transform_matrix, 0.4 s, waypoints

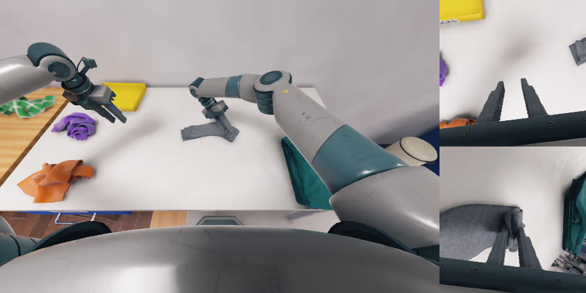R 599 -50 827, -33 -55 -77, -39 -66 64, 20. L 549 428 972, 17 0 -99, 0 -100 -1, 36. Base. Head 0 57. Camera 125 3 1429, 54 0 -84, 0 -100 0
right matrix: 0.861 -0.388 -0.328 0.599 -0.508 -0.661 -0.553 -0.050 -0.003 0.643 -0.766 0.827; gripper: 0.020
left matrix: 0.986 -0.004 0.168 0.549 -0.005 -1.000 0.004 0.428 0.168 -0.005 -0.986 0.972; gripper: 0.036
base: 0.000 0.000 0.000
head: 0.001 1.000

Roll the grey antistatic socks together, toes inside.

right matrix: 0.861 -0.410 -0.301 0.611 -0.508 -0.693 -0.511 -0.030 0.000 0.593 -0.805 0.858; gripper: 0.029
left matrix: 0.986 -0.005 0.167 0.550 -0.005 -1.000 0.005 0.428 0.167 -0.006 -0.986 0.972
head: -0.001 0.999
